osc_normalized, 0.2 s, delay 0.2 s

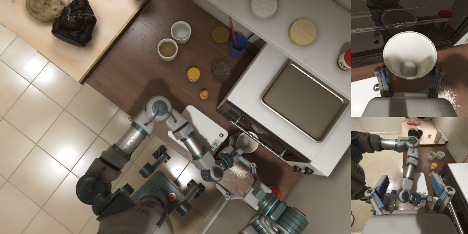R 387 -37 1246, -7 91 -42, 99 9 4, 96. L 546 -60 946, 88 -13 -47, -14 -99 0, 75. Camera 324 126 2128, 8 8 -99, 70 -71 0

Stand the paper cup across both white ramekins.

[0.000, 0.000, 0.000, 0.000, 0.000, 0.000, -1.00, -0.081, 0.048, 0.111, 0.000, 0.000, 0.000, -0.53]
